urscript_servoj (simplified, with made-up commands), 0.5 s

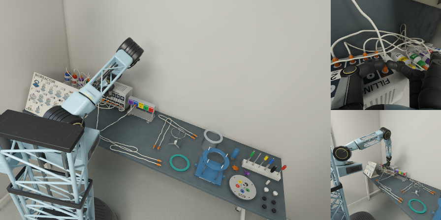R joints 25 61 36 95 -15 21 -70, 813 119 926, 19 41 -89, 20 87 45, 1, tips 0 -14 159, 30 118 163, 0 10 162, -30 114 165. Torso joints 649. Base. Camera -588 -432 2015, 78 1 -62, 15 -97 17
servoj([0.4347, 1.0682, 0.6325, 1.6631, -0.2632, 0.3672, -1.2190])
rq_move(253)
set_thumb([0.000, -0.014, 0.159])
set_index([0.030, 0.118, 0.163])
set_middle([0.000, 0.010, 0.162])
set_ring([-0.030, 0.114, 0.165])
set_torso([0.649])
set_base([0.000, 0.000, 0.0000])

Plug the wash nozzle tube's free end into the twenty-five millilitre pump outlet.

servoj([0.4469, 1.0670, 0.6412, 1.6769, -0.2629, 0.3565, -1.2235])
rq_move(243)
set_thumb([0.000, -0.019, 0.157])
set_index([0.030, 0.124, 0.157])
set_middle([0.000, 0.016, 0.159])
set_ring([-0.030, 0.124, 0.158])
set_base([0.000, 0.000, -0.0010])
